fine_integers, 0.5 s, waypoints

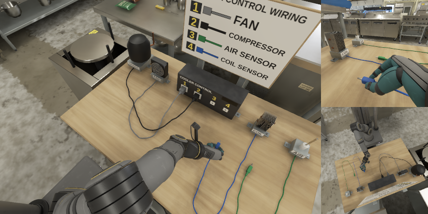R 515 -218 41, 70 -2 -71, -3 -100 0, 3, tips 13 27 104, 13 47 105, 6 37 55. Base. Camera 192 -204 706, 43 36 -83, 61 -79 -3
51547,-21849,4091,28957,-389,11842,285,1262,2677,10433,1339,4738,10540,570,3705,5453,0,0,0

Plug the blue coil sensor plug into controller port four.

62400,-17231,5922,29066,81,11886,0,1385,3666,10168,1544,3714,10175,569,3806,5279,10,0,-1
